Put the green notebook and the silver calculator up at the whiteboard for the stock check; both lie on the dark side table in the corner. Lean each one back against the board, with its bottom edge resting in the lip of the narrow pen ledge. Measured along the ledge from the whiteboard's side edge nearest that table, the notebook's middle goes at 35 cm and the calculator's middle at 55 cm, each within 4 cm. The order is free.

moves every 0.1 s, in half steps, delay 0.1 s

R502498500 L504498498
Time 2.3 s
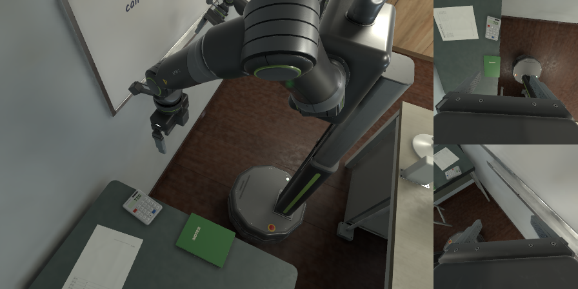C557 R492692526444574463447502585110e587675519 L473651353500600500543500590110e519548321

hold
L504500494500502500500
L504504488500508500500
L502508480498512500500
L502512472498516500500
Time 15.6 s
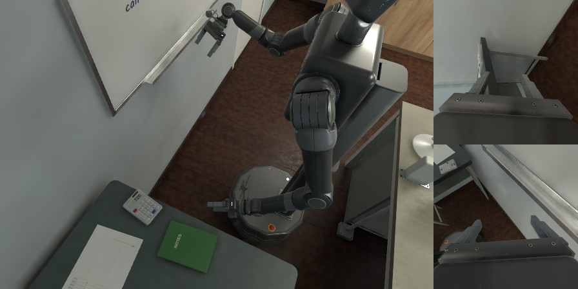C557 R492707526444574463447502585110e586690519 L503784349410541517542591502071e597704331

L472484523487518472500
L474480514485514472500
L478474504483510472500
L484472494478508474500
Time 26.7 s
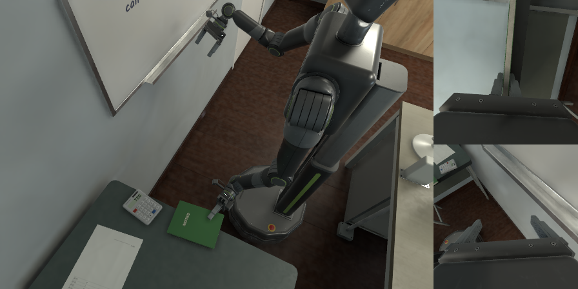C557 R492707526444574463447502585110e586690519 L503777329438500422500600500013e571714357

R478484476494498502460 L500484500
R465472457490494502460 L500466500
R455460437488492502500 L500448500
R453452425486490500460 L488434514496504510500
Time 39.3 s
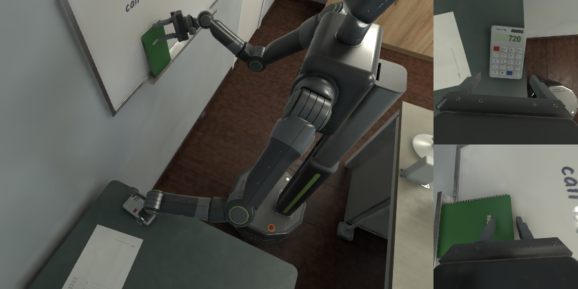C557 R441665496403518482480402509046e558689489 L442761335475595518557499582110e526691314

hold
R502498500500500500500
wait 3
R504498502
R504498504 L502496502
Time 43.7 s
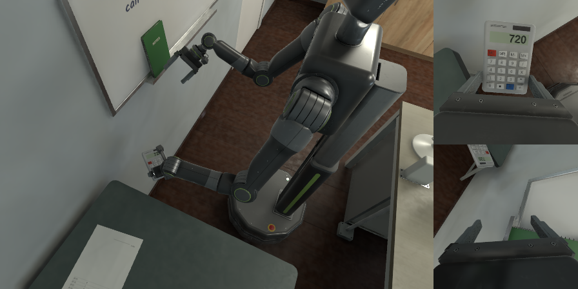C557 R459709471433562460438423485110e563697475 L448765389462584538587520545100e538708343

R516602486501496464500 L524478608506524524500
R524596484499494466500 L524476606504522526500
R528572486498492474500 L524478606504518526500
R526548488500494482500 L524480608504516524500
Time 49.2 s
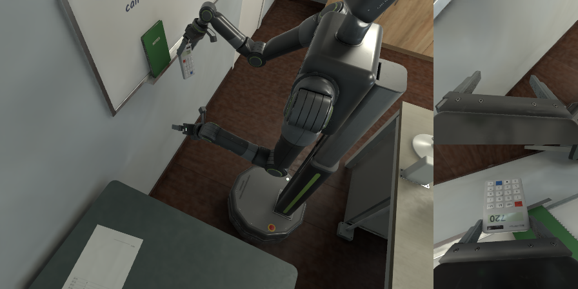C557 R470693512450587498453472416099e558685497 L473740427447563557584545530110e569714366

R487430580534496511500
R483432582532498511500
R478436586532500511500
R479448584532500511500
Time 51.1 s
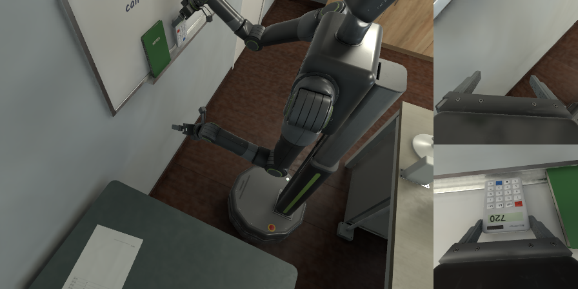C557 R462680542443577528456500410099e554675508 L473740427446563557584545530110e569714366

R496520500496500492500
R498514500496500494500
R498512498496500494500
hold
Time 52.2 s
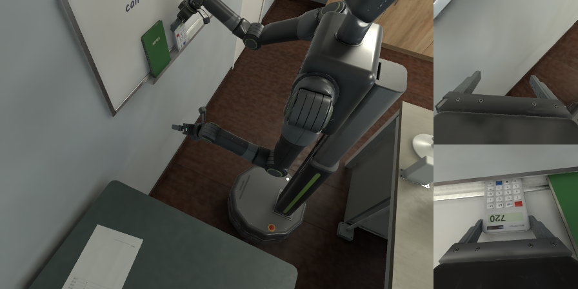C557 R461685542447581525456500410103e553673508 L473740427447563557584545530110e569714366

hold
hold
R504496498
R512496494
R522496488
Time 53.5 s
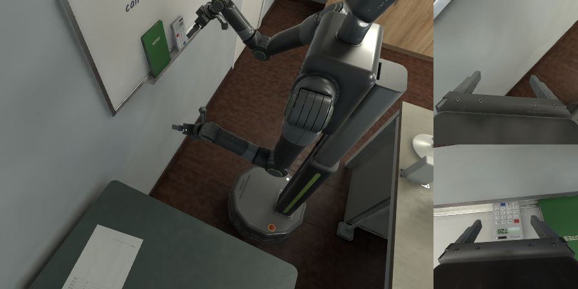C557 R483685532447581525456500410110e566688506 L473740427447563557584545530110e569714366

hold
hold
hold
hold
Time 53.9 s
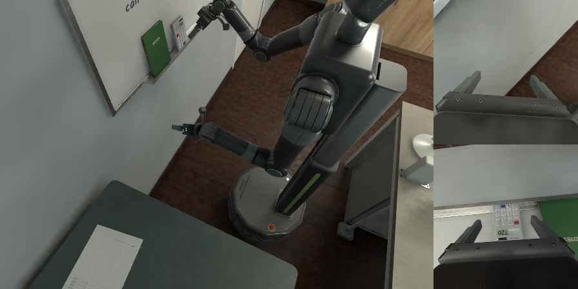C557 R483685532447581525456500410110e566688506 L473740427447563557584545530110e569714366

R502498496
R500498496
R500498496
hold
hold
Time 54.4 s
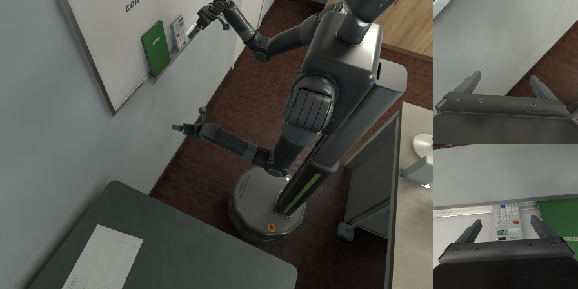C557 R483685532447581525456500410110e566688505 L473740427447563557584545530110e569714366

hold
hold
hold
hold
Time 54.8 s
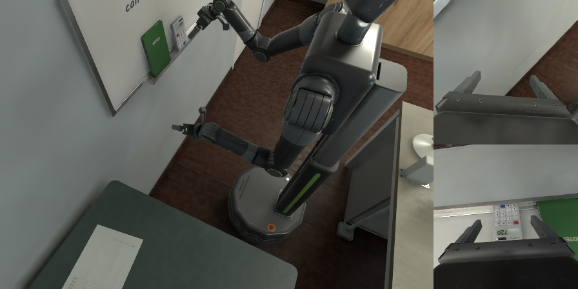C557 R483685531447581525456500410110e566688505 L473740427447563557584545530110e569714366

hold
hold
hold
hold
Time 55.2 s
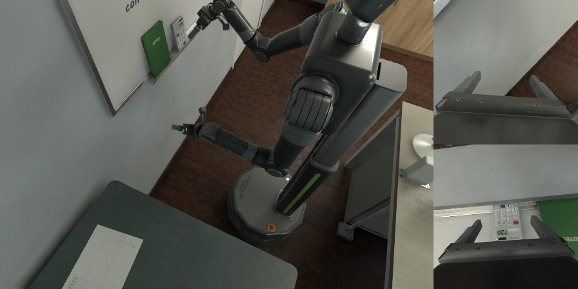C557 R483685531447581525456500410110e566688505 L473740427447563557584545530110e569714366

done
